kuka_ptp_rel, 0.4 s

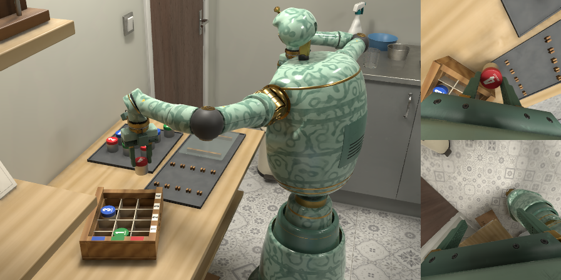R joints 123 86 -102 135 -122 119 -76, 341 -353 990, 0 0 -100, -100 8 0, 110. L joints 42 104 -36 105 132 -101 13, 360 545 979, -1 1 -100, -43 -90 -1, 43. Torso joints 270. Base. Camera -696 1463 1820, 56 -67 -48, -77 -64 1

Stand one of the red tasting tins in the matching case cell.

R: PTP_REL {A1 0.04, A2 -0.01, A3 0.03, A4 -0.10, A5 0.01, A6 0.06, A7 -0.12}
L: PTP_REL {A1 17.52, A2 8.56, A3 -21.41, A4 -2.49, A5 0.77, A6 3.38, A7 -60.99}
L: GRIP(33.0)
